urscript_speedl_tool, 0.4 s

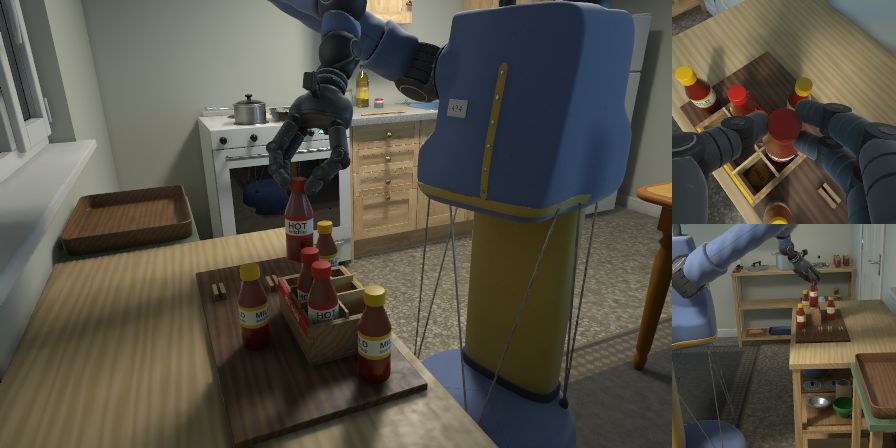R -64 188 706, -27 73 -62, -92 -1 38, 19, tips 0 -23 176, 15 19 177, -15 19 178. Base. Camera 443, -1 35 94, 100 3 0

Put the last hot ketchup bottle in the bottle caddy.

speedl(in_tool([-0.018, -0.002, 0.020, 0.01, -0.05, 0.01]), a=5)
rq_move(247)
set_thumb([0.000, 0.000, 0.000])
set_index([0.000, 0.000, 0.000])
set_middle([0.000, 0.000, 0.000])
set_base([0.000, 0.000, 0.000])
